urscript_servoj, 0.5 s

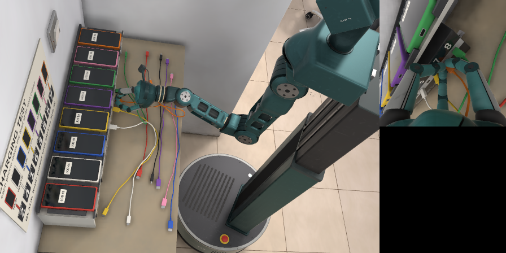R joints -5 -3 107 70 -20 106, 576 105 70, 80 27 -54, -46 -31 -83, 3, tips 0 -2 146, 12 7 152, -12 7 151. Torso joints 663. Base. Camera 205 733 1228, 7 -49 -87, -89 -41 17
servoj([-0.0787, -0.0484, 1.8684, 1.2298, -0.3576, 1.8500])
rq_move(250)
set_thumb([0.000, -0.002, 0.146])
set_index([0.012, 0.007, 0.152])
set_middle([-0.012, 0.007, 0.151])
set_torso([0.663])
set_base([0.000, 0.000, 0.0000])

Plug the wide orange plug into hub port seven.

servoj([-0.0761, -0.0575, 1.8770, 1.2506, -0.3569, 1.8313])
rq_move(255)
set_index([-0.004, -0.002, 0.143])
set_middle([0.003, -0.002, 0.143])
set_base([0.000, 0.000, -0.0003])
